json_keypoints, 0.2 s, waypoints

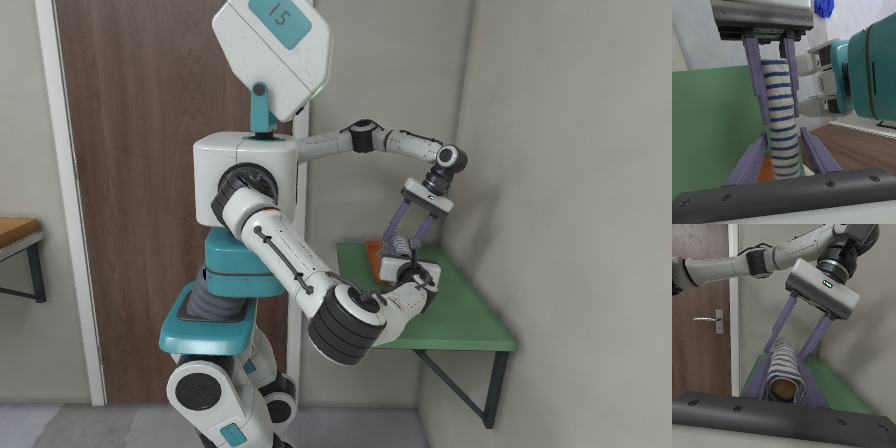R 419 1 186, 12 99 -1, 99 -12 -9, 36. L 424 46 185, -43 5 -90, -89 10 44, 60. Base. Camera 130 -967 548, 12 95 -29, 99 -10 6
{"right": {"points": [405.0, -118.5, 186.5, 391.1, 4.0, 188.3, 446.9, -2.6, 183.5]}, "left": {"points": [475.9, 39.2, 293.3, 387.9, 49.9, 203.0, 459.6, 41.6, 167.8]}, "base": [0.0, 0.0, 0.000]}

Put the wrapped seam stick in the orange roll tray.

{"right": {"points": [405.1, -118.2, 186.7, 396.8, 3.5, 193.0, 441.3, -1.7, 180.6]}, "left": {"points": [458.8, 41.8, 300.9, 385.8, 50.2, 197.9, 462.2, 41.2, 174.4]}}
